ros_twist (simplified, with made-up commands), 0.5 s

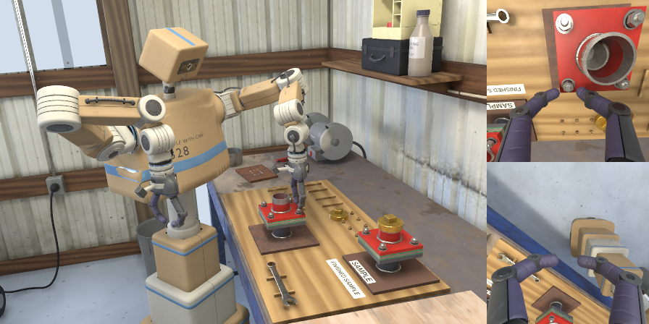R 301 -304 242, 0 1 -100, -100 0 0, 24, tips 0 -21 130, 0 20 130. L 418 146 158, 0 0 -100, -76 65 0, 24, tips 0 21 146, 0 -20 147. Base. Camera 1109 -952 740, -61 73 -32, 78 62 -7

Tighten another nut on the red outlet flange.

right_twist: {linear: {x: 0.000, y: 0.000, z: 0.000}, angular: {x: 0.00, y: 0.00, z: 0.00}}
right_gripper: {position: 0.025}
right_thumb: {thumb_x: 0.000, thumb_y: 0.000, thumb_z: 0.000}
right_index: {index_x: 0.000, index_y: 0.000, index_z: 0.000}
left_twist: {linear: {x: -0.002, y: 0.001, z: -0.029}, angular: {x: 0.00, y: 0.00, z: 0.02}}
left_gripper: {position: 0.024}
left_thumb: {thumb_x: 0.000, thumb_y: 0.000, thumb_z: 0.000}
left_index: {index_x: 0.000, index_y: 0.000, index_z: 0.000}
cmd_vel: {linear: {x: 0.000, y: 0.000}, angular: {z: 0.000}}
